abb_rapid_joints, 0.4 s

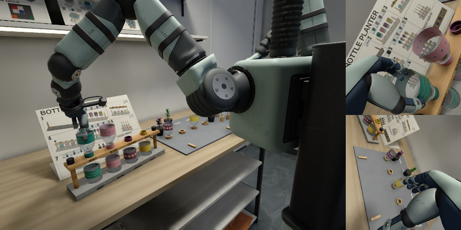R joints 170 -9 -46 121 -69 -34 -42, 388 -235 1133, 1 0 -100, 64 76 1, 81, tips 13 -10 103, 18 89 104, 3 90 105, -11 90 102. L joints 155 24 -68 109 -50 -13 -43, 364 527 1000, 0 1 -100, -100 0 0, 48, tips 16 -8 105, 20 -70 105, 5 -69 105, -8 -36 47. Torso joints 711. Base. Camera -284 471 1218, 88 -38 -28, -41 -91 -5
T_ROB_R: MoveAbsJ [169.6,-8.6,-45.6,121.2,-68.7,-33.8,-41.9], vmax, fine, tool0;
T_ROB_R: g_MoveTo 80.6;
T_ROB_R: Set_thumb [12.5,-10.4,103.3];
T_ROB_R: Set_index [17.7,89.0,104.3];
T_ROB_R: Set_middle [3.3,89.6,105.3];
T_ROB_R: Set_ring [-10.5,89.9,102.2];
T_ROB_L: MoveAbsJ [154.9,24.1,-67.7,109.0,-49.7,-13.2,-43.4], vmax, fine, tool0;
T_ROB_L: g_MoveTo 48.4;
T_ROB_L: Set_thumb [15.7,-8.5,104.6];
T_ROB_L: Set_index [20.2,-69.6,105.1];
T_ROB_L: Set_middle [4.9,-69.3,105.1];
T_ROB_L: Set_ring [-8.1,-35.9,46.9];
Set_torso [711.5];
Set_base [0.0,0.0,0.0];

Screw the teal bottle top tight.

T_ROB_L: MoveAbsJ [154.8,24.3,-67.6,108.7,-50.0,-13.5,-43.8], vmax, fine, tool0;
T_ROB_L: g_MoveTo 49.9;
T_ROB_L: Set_thumb [15.2,-7.3,104.7];
T_ROB_L: Set_index [20.1,-70.7,105.1];
T_ROB_L: Set_middle [4.8,-70.4,105.1];
T_ROB_L: Set_ring [-8.1,-36.0,46.9];
